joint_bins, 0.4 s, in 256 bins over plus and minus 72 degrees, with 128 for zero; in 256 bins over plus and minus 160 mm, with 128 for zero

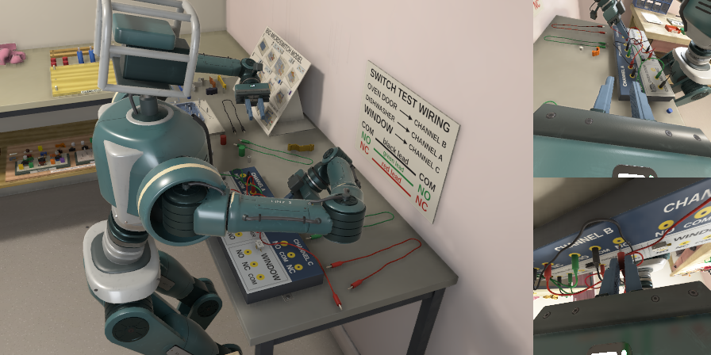R joints 87 24 -99 91 131 -91 -106, 328 -44 906, -70 13 -71, -18 -98 0, 10. L joints 97 76 -109 81 162 -91 76, 402 332 996, -17 -92 -35, -98 18 0, 27. Torso joints 353. Base. Camera -98 -1016 1750, 31 76 -57, 93 -35 3

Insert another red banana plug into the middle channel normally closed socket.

126 127 127 126 126 128 126 0 128 128 128 128 128 128 128 62 128 128 128 128
